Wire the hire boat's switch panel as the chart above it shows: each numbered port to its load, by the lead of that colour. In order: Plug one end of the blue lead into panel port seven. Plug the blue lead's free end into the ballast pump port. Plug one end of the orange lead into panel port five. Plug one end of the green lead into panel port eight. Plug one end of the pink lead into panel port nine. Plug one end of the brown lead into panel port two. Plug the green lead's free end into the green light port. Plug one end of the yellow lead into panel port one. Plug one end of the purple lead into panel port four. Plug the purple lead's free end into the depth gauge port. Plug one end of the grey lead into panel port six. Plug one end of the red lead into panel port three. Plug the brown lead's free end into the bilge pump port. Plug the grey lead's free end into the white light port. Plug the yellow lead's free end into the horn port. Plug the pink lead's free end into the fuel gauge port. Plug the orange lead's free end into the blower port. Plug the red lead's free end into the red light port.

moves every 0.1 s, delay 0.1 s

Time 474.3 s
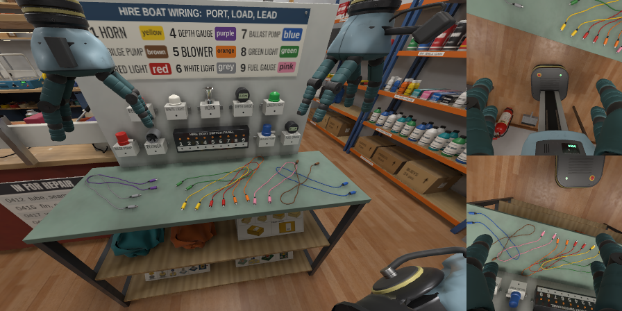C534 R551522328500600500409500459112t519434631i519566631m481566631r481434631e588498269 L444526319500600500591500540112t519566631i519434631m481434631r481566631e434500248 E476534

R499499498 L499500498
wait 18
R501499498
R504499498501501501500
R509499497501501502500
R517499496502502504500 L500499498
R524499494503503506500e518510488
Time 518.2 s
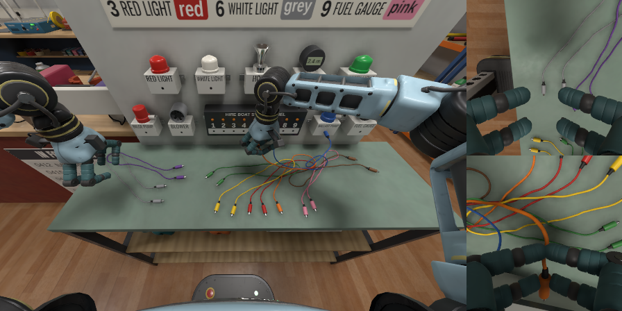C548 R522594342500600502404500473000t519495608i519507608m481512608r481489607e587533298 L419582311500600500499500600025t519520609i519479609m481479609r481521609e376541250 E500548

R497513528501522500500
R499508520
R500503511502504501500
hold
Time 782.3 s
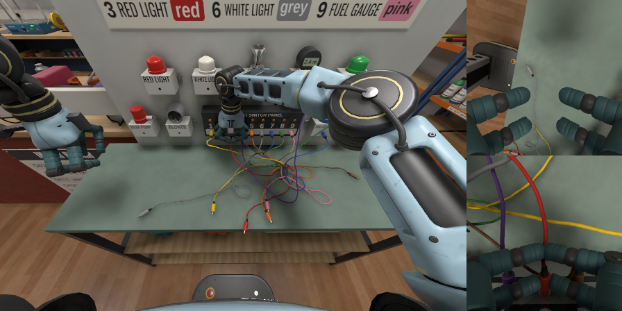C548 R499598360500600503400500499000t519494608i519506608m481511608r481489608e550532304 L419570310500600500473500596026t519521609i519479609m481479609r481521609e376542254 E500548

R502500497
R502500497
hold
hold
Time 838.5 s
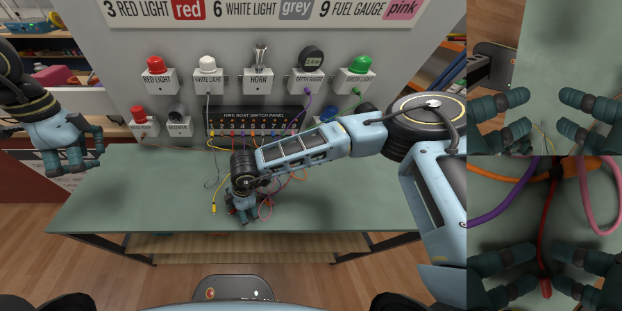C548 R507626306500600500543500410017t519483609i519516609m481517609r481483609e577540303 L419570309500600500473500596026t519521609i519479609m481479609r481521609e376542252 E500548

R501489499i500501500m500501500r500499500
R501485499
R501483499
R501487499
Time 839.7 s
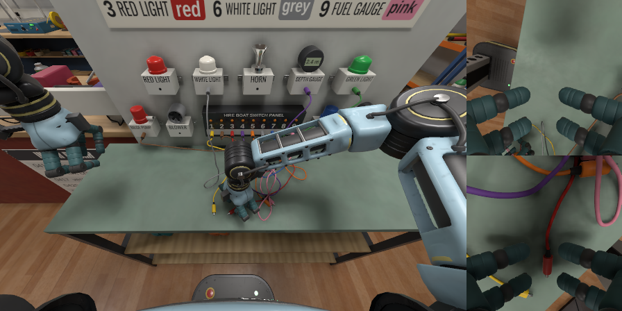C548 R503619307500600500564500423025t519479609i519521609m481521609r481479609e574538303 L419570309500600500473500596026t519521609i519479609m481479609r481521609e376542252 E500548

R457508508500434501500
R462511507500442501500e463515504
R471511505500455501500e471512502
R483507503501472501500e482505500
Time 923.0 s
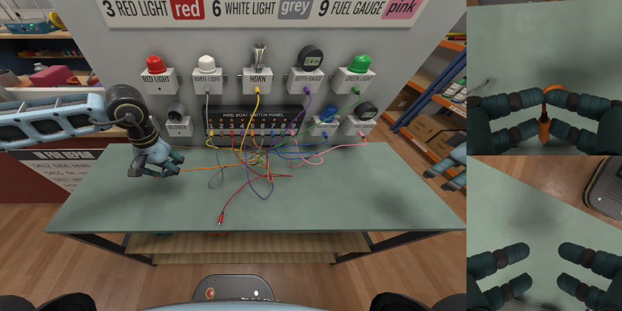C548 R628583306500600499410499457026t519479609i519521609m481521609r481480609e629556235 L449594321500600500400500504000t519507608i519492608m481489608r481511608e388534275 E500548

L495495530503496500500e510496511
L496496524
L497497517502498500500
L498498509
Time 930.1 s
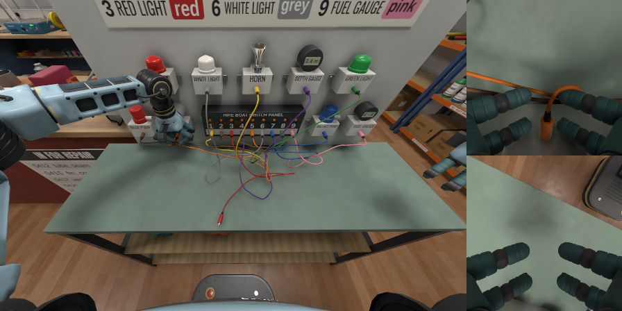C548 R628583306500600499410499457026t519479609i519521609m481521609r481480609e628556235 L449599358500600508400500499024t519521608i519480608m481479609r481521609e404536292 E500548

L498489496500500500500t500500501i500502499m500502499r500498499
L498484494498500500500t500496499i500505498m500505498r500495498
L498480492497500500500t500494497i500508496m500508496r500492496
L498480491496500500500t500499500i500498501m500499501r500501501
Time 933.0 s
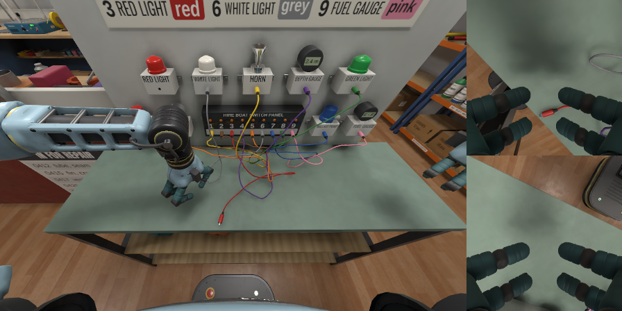C548 R628583306500600499410499457026t519479609i519521609m481521609r481480609e628556235 L471600309499600499559501581025t519520609i519479609m481480609r481520609e399535287 E500548

L545538485500566498500e542518529
L540539487500562498500e538519524
L533539490500554498500
L522533494500538498500
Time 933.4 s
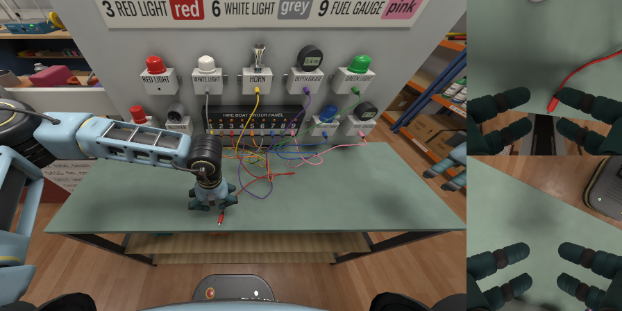C548 R628583306500600499410499457026t519479609i519521609m481521609r481480609e628556235 L488614303499600499600501507025t519520609i519479609m481480609r481520609e412540298 E500548

L512525497501522499500
L504514499501509499500
L500506499501503499500
L499502499
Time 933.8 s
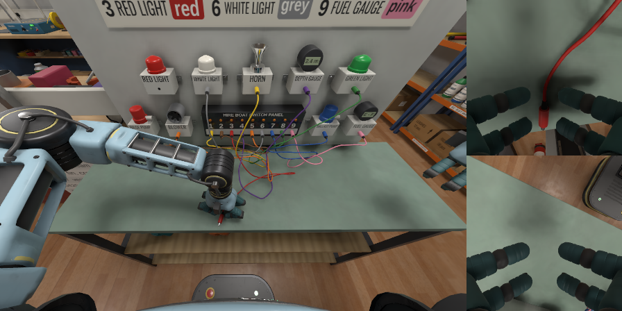C548 R628583306500600499410499457026t519479609i519521609m481521609r481480609e628556235 L492622303500600499598500480025t519520609i519479609m481480609r481520609e419545301 E500548

hold
hold
hold
L499504499
L499509499500501500500
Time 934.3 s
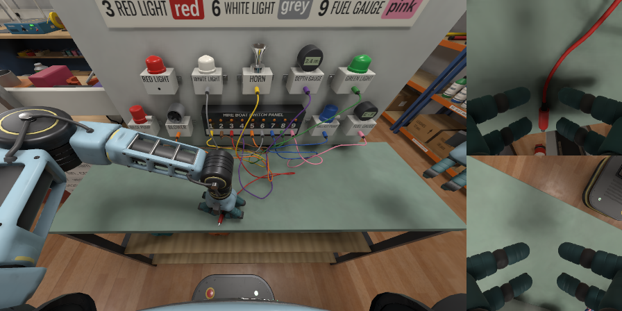C548 R628583306500600499410499457026t519479609i519521609m481521609r481480609e628556235 L492623303500600500598500479025t519520609i519479609m481480609r481520609e419545301 E500548

L499513499500502500500
L500513500
L500510500
L499505499501501500500
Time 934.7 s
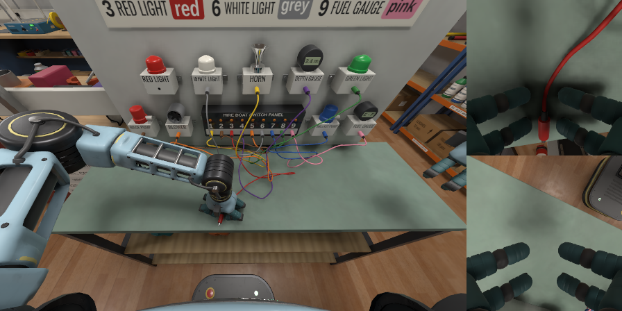C548 R628583306500600499410499457026t519479609i519521609m481521609r481480609e628556235 L492626303500600500598500478025t519520609i519479609m481480609r481520609e420547301 E500548

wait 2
Lt500501501
hold
Lt500496501i500504501m500504501r500496501
L498503499499500500500
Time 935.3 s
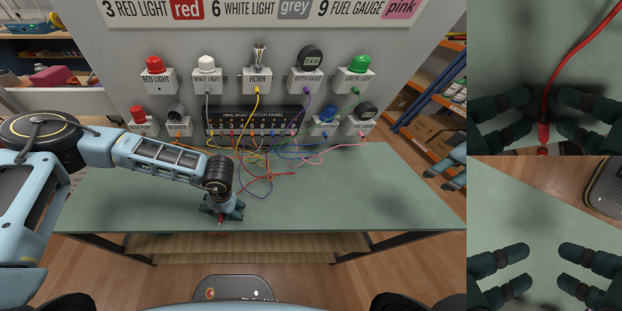C548 R628583306500600499410499457026t519479609i519521609m481521609r481480609e628556235 L493627303500600500597500477024t519520609i519480609m481480608r481520608e420547302 E500548

Lt500495501i500505501m500504501r500496501
L498503499t500495500i500505500m500505500r500495500
Lt500495500i500505500m500505500r500495500
Lt500495500i500504500
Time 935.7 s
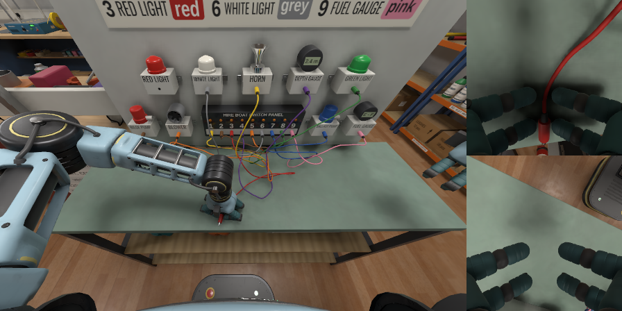C548 R628583306500600499410499457026t519479609i519521609m481521609r481480609e628556235 L492627303500600500597500477012t519514608i519486608m481485608r481515608e420548302 E500548

Lt500496501i500504501m500504501r500496501
Lt500496501i500504501m500499501r500501501
Lt500496501i500504501
Lt500495500i500504500
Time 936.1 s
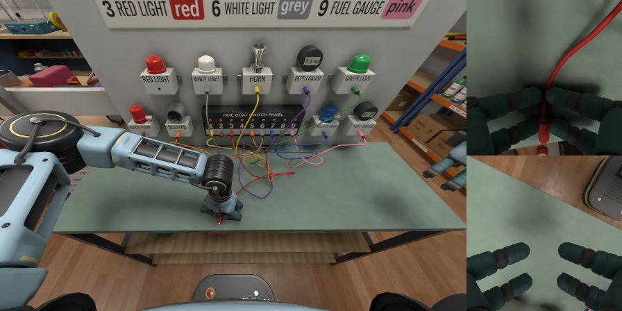C548 R628583306500600499410499457026t519479609i519521609m481521609r481480609e628556235 L492627303500600500597500477002t519508609i519490609m481487609r481513609e420548302 E500548

Lt500496501i500504501
Lt500495500i500505500
L499501499t500495500i500505500
L499500499t500498498i500503498m500503498r500497498
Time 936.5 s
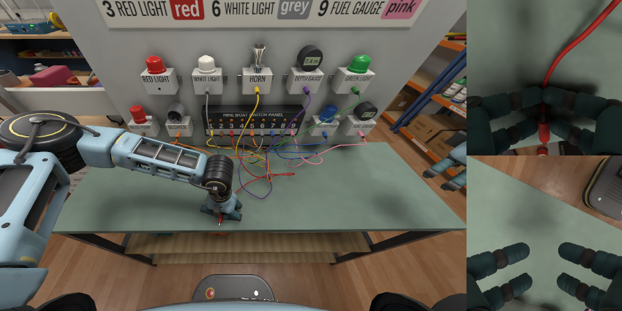C548 R628583306500600499410499457026t519479609i519521609m481521609r481480609e628556235 L492627303500600500597500477000t519505610i519492609m481486609r481514609e420548302 E500548

L500492500t500495496i500508494m500508495r500491495
L501480502500499500500t500492493i500513490m500513492r500487492
L504465506500495500500t500491493i500513489m500512492r500488492
L509453511500488500500
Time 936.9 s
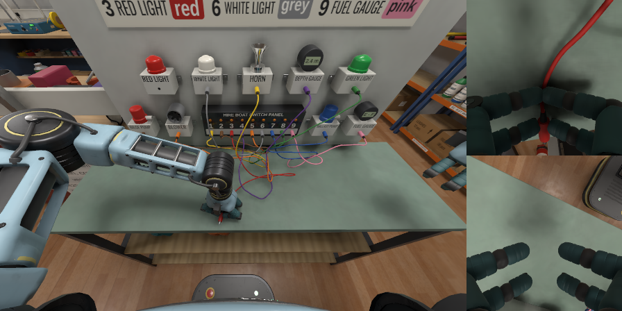C548 R628583306500600499410499457026t519479609i519521609m481521609r481480609e628556235 L493623303500600500598500478000t519504609i519492609m481489608r481511608e420546301 E500548

L513447515500480500500
L516444518500473500500t500492493i500513490m500511492e513473499
L516445520500464500500
L514449520500452500500
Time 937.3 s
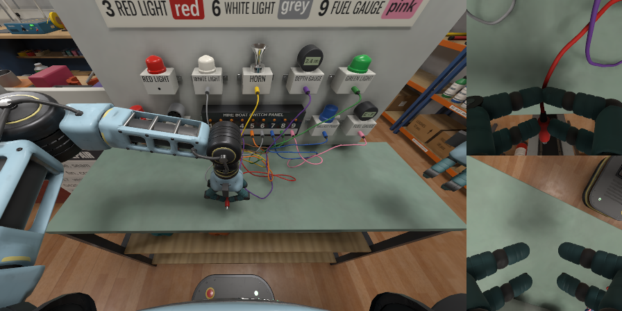C548 R628583306500600499410499457026t519479609i519521609m481521609r481480609e628556235 L497608308500600500600500497000t519504609i519492609m481489608r481511608e421539301 E500548

L512453519500442500500
L511456518500435500500
L508462514500433500500
L504470508500432500500e509476493
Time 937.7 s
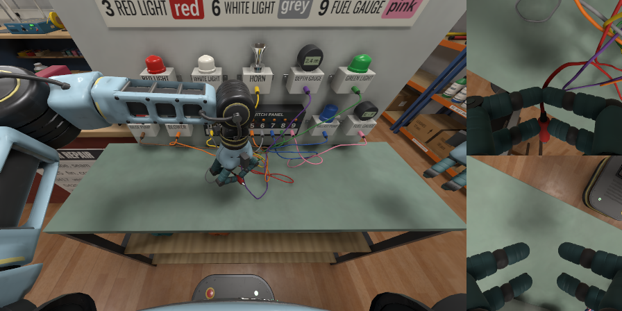C548 R628583306500600499410499457026t519479609i519521609m481521609r481480609e628556235 L502589316500600500577500564000t519504609i519493609m481489608r481511608e426530300 E500548

L500478502500432500500
L497484498500432500500
L496487496500432501500
L496489496500432501500
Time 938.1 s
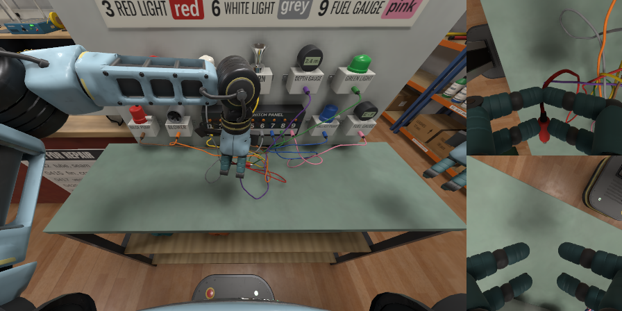C548 R628583306500600499410499457026t519479609i519521609m481521609r481480609e628556235 L502582317501600500507500600000t519504609i519493609m481489608r481511608e428523297 E500548

L492488494500432501500
L484485493500432500500
L474482492500436500500e480478481
L467480493500443500500e475480478
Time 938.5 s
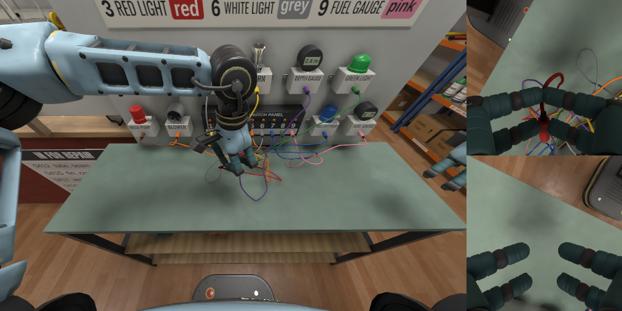C548 R628583306500600499410499457026t519479609i519521609m481521609r481480609e628556235 L500578315500600500441500581000t519504609i519493609m481489608r481511608e426517294 E500548

L462481494499455500500
L460482497499470500500
L462484498499483500500
L467486500500491501500
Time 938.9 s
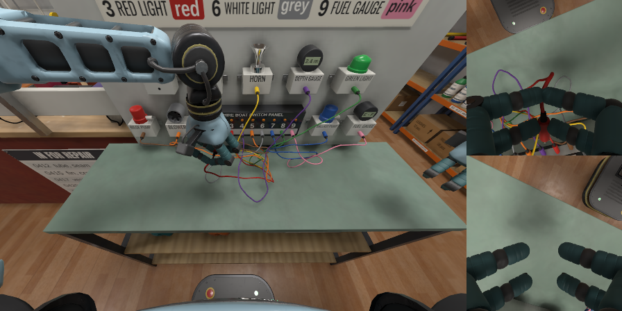C548 R628583306500600499410499457026t519479609i519521609m481521609r481480609e628556235 L489572314501600500406501535000t519504609i519493609m481489608r481511608e417511286 E500548

L477490499500495501500
L487495499
hold
hold
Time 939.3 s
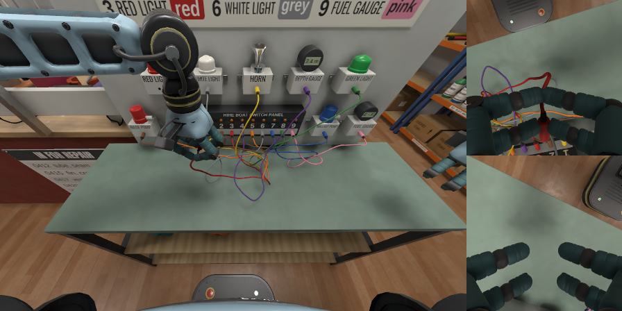C548 R628583306500600499410499457026t519479609i519521609m481521609r481480609e628556235 L480568314501600500404500527000t519504609i519493609m481489608r481511608e410511282 E500548

hold
hold
L493497500500499500500
L487494502500497500500
L476489505500495500500
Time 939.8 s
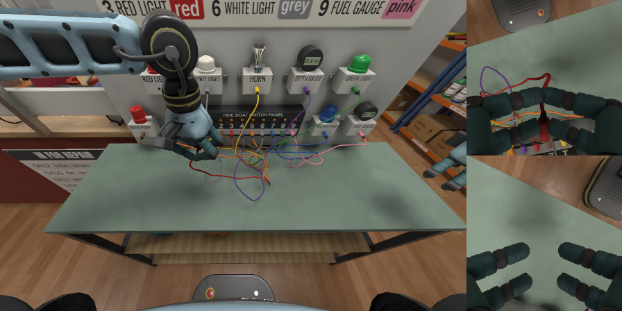C548 R628583306500600499410499457026t519479609i519521609m481521609r481480609e628556235 L480568314500600500404500527000t519504609i519493609m481489608r481511608e409511282 E500548

L467485507500493500500
L461482509500492500500
L458482510500492501500
L459482511500492501500
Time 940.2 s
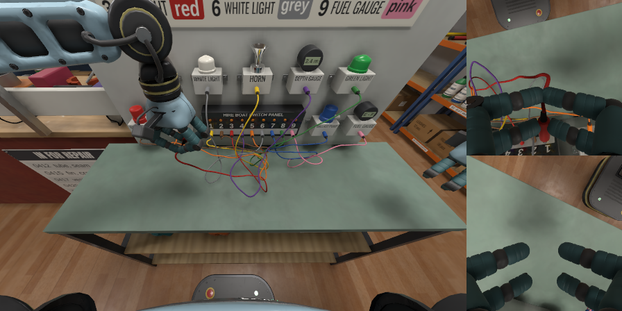C548 R628583306500600499410499457026t519479609i519521609m481521609r481480609e628556235 L470564316501600500402501520000t519504609i519493609m481489608r481511608e403513278 E500548

L460482513500492501500
L464484518500492501500
L468487523501493501500e496501496
L472490528501495501500e501500501
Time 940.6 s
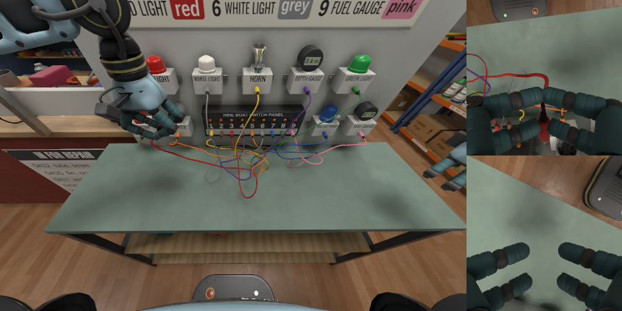C548 R628583306500600499410499457026t519479609i519521609m481521609r481480609e628556235 L457558321500600500401500510000t519504609i519493609m481489608r481511608e397515274 E500548

L475491531502496500500e504499504
L478493533502496500500
L482496533502496501500
L489500534502497501500
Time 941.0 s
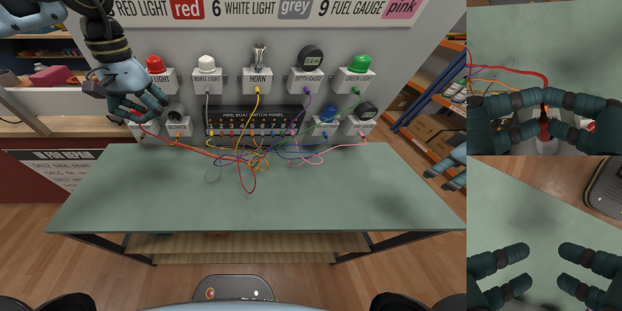C548 R628583306500600499410499457026t519479609i519521609m481521609r481480609e628556235 L448554331501600500400501504000t519504609i519493609m481489608r481511608e398515275 E500548

L495503534503498501500
L499505532
L500505528503500500500
L500504522
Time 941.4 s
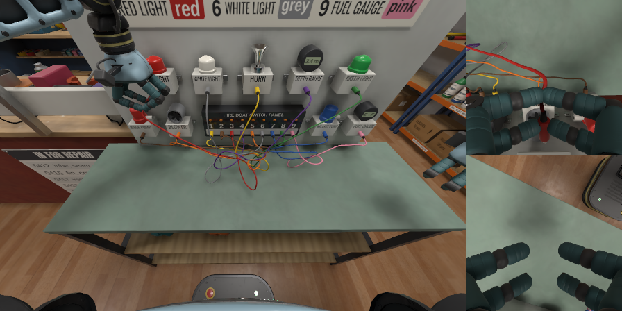C548 R628583306500600499410499457026t519479609i519521609m481521609r481480609e628556235 L445555342500600502400500502000t519504609i519493609m481489608r481511608e403515280 E500548

L499502515
hold
L499500502
hold
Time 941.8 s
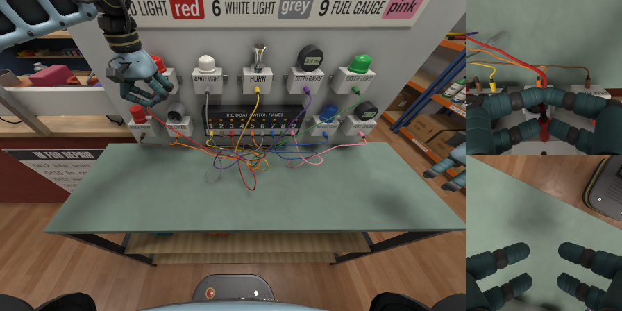C548 R628583306500600499410499457026t519479609i519521609m481521609r481480609e628556235 L445556349500600503400500502000t519504609i519493609m481489608r481511608e406516283 E500548

hold
L500500502501500500500
L500500506
L500499509501501500500
L499499509
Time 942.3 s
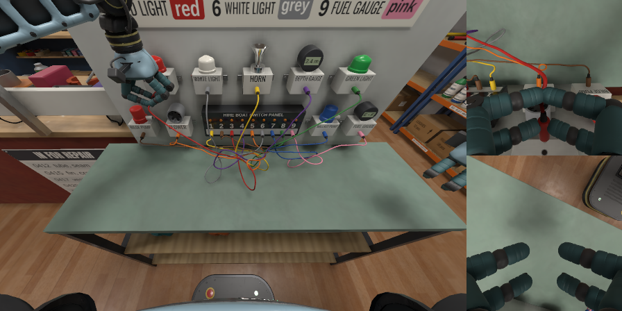C548 R628583306500600499410499457026t519479609i519521609m481521609r481480609e628556235 L446556350500600504400500502000t519504609i519493609m481489608r481511608e407516284 E500548

L499499507
L499499504
L499500502
hold
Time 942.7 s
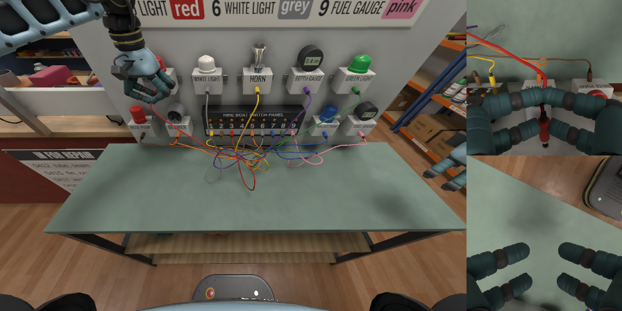C548 R628583306500600499410499457026t519479609i519521609m481521609r481480609e628556235 L446556353500600505400500502000t519504609i519493609m481489608r481511608e409516285 E500548

hold
hold
hold
hold
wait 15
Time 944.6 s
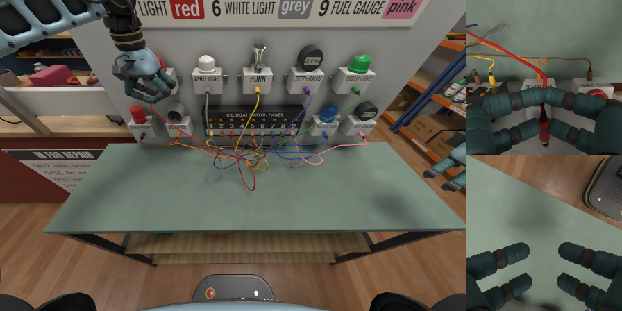C548 R628583306500600499410499457026t519479609i519521609m481521609r481480609e628556235 L446556354500600505400500502000t519504609i519493609m481489608r481511608e409516285 E500548

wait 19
L498500500
hold
L498500500
hold
hold
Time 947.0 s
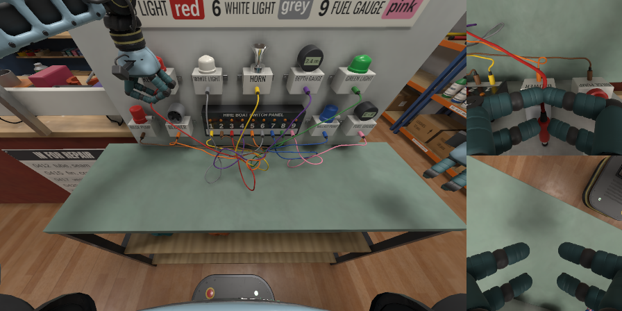C548 R628583306500600499410499457026t519479609i519521609m481521609r481480609e628556235 L446556354500600505400500502000t519504609i519493609m481489608r481511608e409516286 E500548

L499499499
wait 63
L499500500
hold
L498500501
L498499501
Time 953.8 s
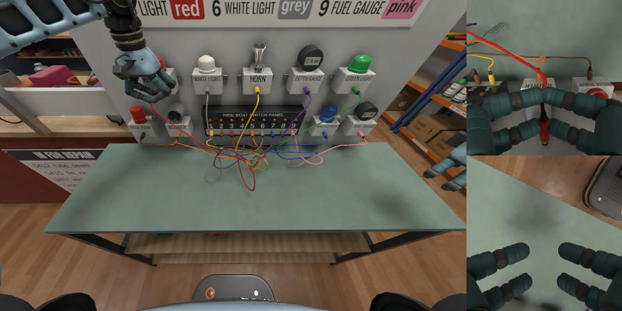C548 R628583306500600499410499457026t519479609i519521609m481521609r481480609e628556235 L446556355500600505400500502000t519504609i519493609m481489608r481511608e409517286 E500548

hold
hold
L499500500
hold
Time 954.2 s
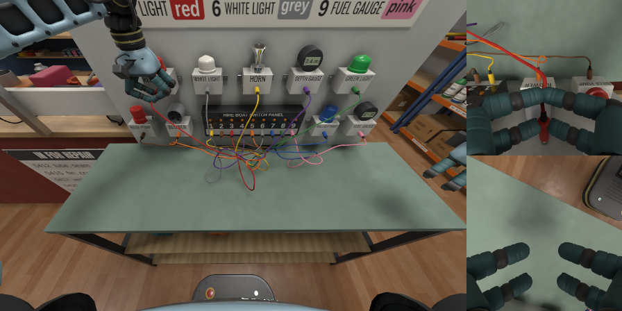C548 R628583306500600499410499457026t519479609i519521609m481521609r481480609e628556235 L445556355500600505400500502000t519504609i519493609m481489608r481511608e410517286 E500548

hold
Lt500489490i500516486m500515488r500485488
Lt500488489i500517484m500516486r500484486
L499500501i500518484
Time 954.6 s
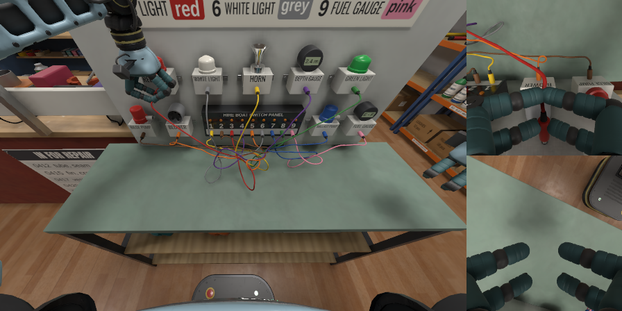C548 R628583306500600499410499457026t519479609i519521609m481521609r481480609e628556235 L445556355500600505400500502000t519504609i519493609m481489608r481510608e410517286 E500548

L499500503m500516486r500484486
L499500505i500517485m500515488r500485488
L499501508t500490491i500515487m500513490r500487490
L499501511t500492494i500512491m500510493r500490493
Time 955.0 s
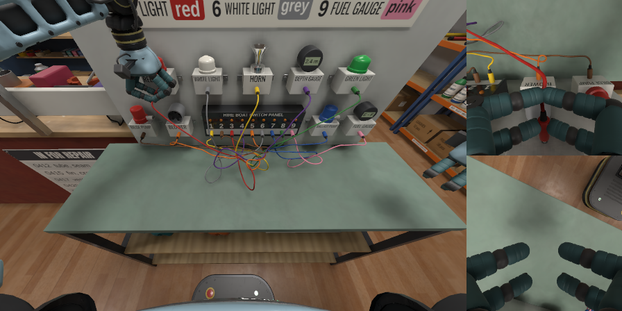C548 R628583306500600499410499457026t519479609i519521609m481521609r481480609e628556236 L445556356500600505400500502000t519504609i519493609m481489608r481510608e410517287 E500548

L499502512t500493494i500511492m500507495r500493495
L499502512m500508495r500492494
Lt500492494i500512491m500509494
L499503506t500492493i500513490m500510493r500490493
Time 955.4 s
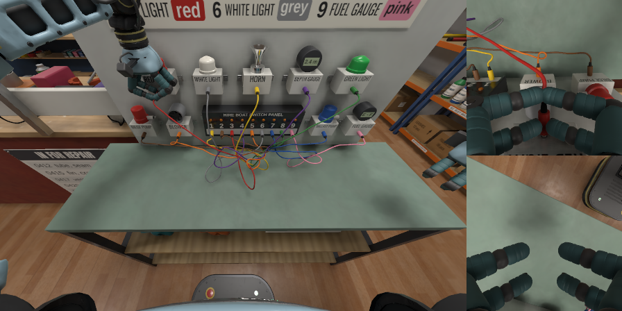C548 R628583307500600500410500457026t519479609i519521609m481521609r481480609e628556237 L445556359500600505400500502000t519504609i519493609m481490607r481510608e413517290 E500548

L499502501t500491493r500490492
L499501497i500514489m500510492r500489491
L499501494t500491492i500514488m500511491
Lt500490492r500488491
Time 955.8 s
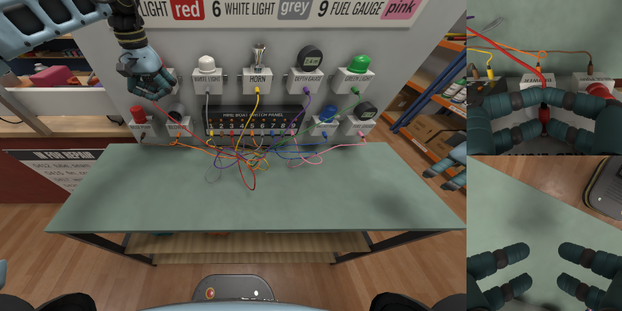C548 R628583306500600499410499457026t519479609i519521609m481521609r481480609e628556236 L445556358500600505400500502000t519504609i519493609m481490607r481510608e412517288 E500548

Lt500490491i500515487m500512490r500488490
Lr500487490
Lt500489491i500516486m500513490r500487489
Lt500489490m500513489r500486488
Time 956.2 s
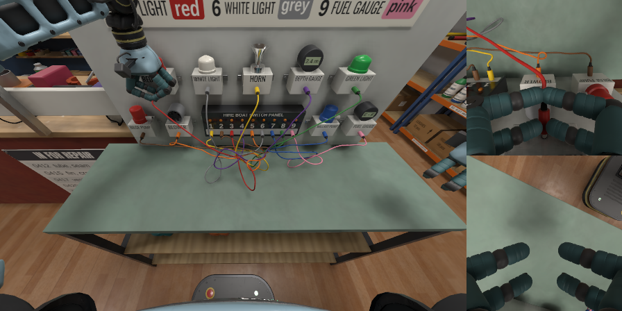C548 R628583306500600499410499457026t519479609i519521609m481521609r481480609e628556235 L445556357500600505400500502000t519504609i519493609m481491607r481510608e411517287 E500548

Li500517485m500514489
Lt500488489i500517484m500514488r500485487
Li500518484m500515488
Li500518483m500515487r500484486
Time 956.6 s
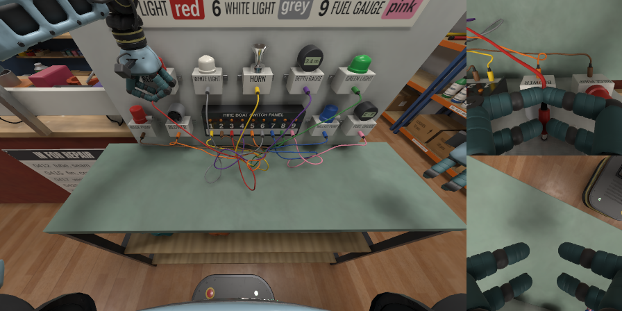C548 R628583306500600499410499457026t519479609i519521609m481521609r481480609e628556235 L445556357500600505400500502000t519504609i519493609m481491607r481510608e411517287 E500548

Lt500489491i500516486m500513490r500486489
L499500500t500491492i500514488m500511492r500489491
L499499501t500492494i500512491m500509494r500490493
Li500511492m500508495r500491494
